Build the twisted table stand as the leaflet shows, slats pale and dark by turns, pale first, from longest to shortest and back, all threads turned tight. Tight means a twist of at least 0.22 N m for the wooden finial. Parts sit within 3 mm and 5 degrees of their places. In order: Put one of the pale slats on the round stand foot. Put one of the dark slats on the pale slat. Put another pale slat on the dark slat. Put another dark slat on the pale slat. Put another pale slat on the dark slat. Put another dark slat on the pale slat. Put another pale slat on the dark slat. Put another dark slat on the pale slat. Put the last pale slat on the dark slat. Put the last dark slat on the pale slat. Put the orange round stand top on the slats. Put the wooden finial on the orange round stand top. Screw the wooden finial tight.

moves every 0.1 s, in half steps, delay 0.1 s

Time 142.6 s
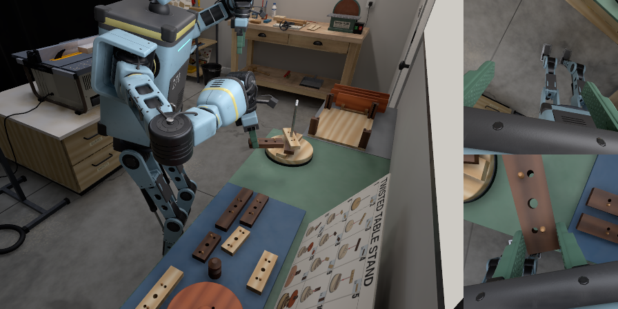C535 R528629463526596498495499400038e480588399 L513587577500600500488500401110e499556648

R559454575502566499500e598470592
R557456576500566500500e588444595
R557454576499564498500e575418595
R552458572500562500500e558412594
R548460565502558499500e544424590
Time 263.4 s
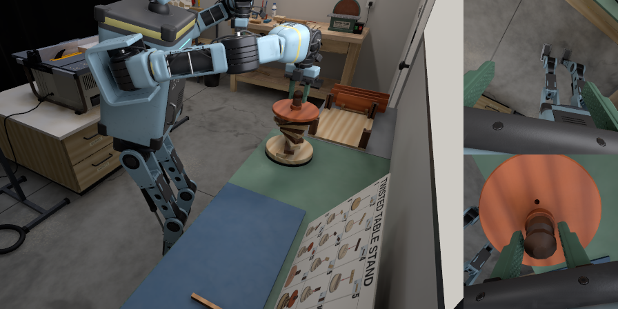C535 R565611504501600499592499461043e509558452 L513587577500600500488500401110e499556648

R500502500500392500500
R500500500499394498500
R500500500500394500500e500504500
R500500500500392500500
R503500501500392500500
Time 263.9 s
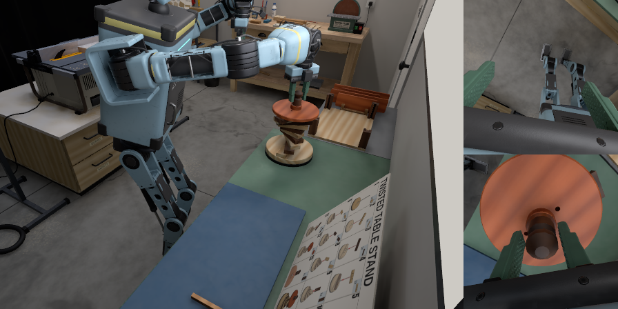C535 R565611504500600499582500557043e509559451 L513587577501600500488500401110e499556648

R500502500500392500500e503506501
R500500500500394500500
R500498500500394500500
R500500500500398500500e501504502
R500502500500430500500
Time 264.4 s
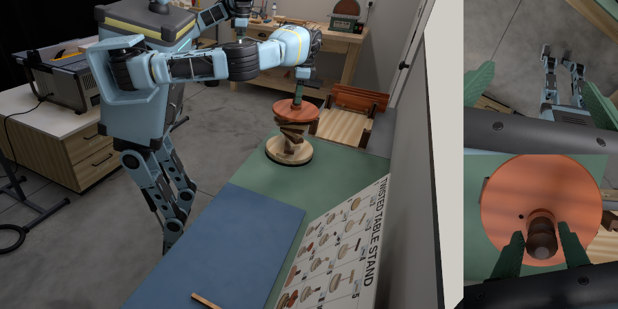C535 R566611505500600499497501600043e510561452 L513587577500600500488500401110e499556648

R500500500500468500460
R500500500500490500460
R500500500500498500465
hold
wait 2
R502500499500544500500
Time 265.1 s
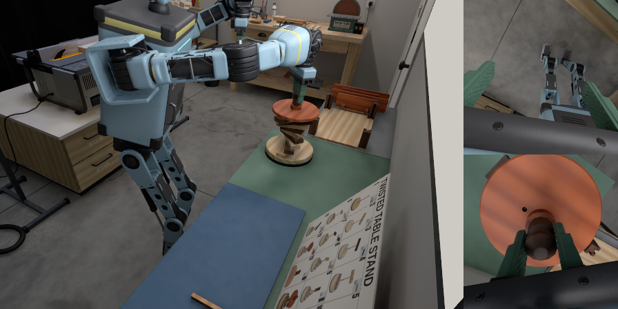C535 R565612505500600499473501596033e510561452 L513587577500600500488500401110e499556648

R502500499500590500500e499494498
R501500497500606500500
R501500497499608498500
R501500497499608498500e497490499
R501500497500608500500
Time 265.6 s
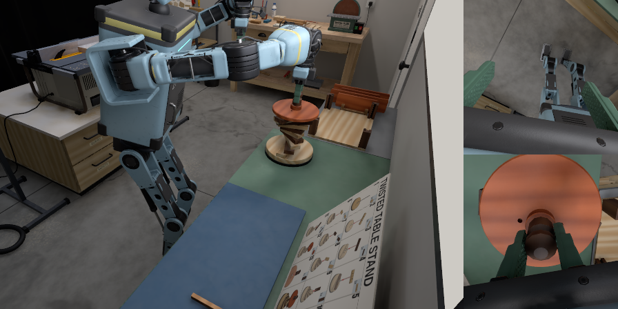C535 R565612505500600499552501585033e510560451 L513587577500600500488500401110e499556648

R501500497500608500500
R499500498500608500500e499490498
R499500498500606500500
R498500497500606500500
R498500497500608500500e497490499
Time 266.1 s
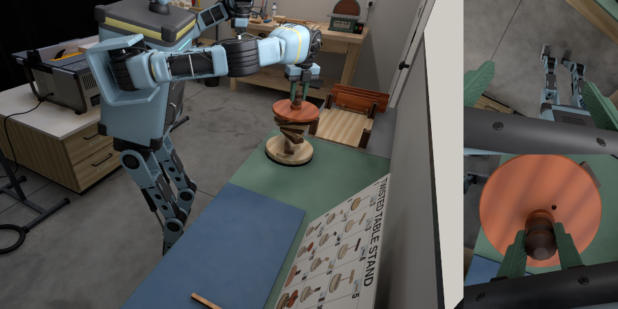C535 R566612505501600499600500502033e509558452 L513587577500600500488500401110e499556648

R498500497500608500500
R498500497500608500500
R496500498500608500500e499488503
R496500498500608500500
R497500499500606500500
